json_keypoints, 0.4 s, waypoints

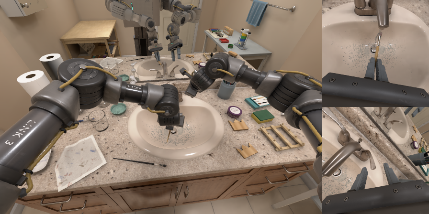R 730 -212 1001, 67 0 -74, 63 -52 57, 45. L 569 -98 922, 53 -17 -83, -31 -95 0, 6. Base. Head -5 44. Camera 132 -7 1463, 71 -6 -70, -8 -100 0
{"right": {"points": [649.1, -211.5, 1089.7, 709.0, -195.0, 982.0, 750.1, -229.0, 1019.3]}, "left": {"points": [506.0, -77.6, 1022.0, 565.4, -110.9, 922.3, 573.3, -86.0, 922.2]}, "base": [0.0, 0.0, 0.000], "head": [-0.079, 0.776]}

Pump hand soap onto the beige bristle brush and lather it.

{"right": {"points": [648.7, -211.5, 1089.8, 708.7, -195.0, 982.2, 749.8, -229.1, 1019.5]}, "left": {"points": [507.0, -77.8, 1021.7, 567.5, -108.2, 922.1, 573.6, -89.1, 922.0]}}
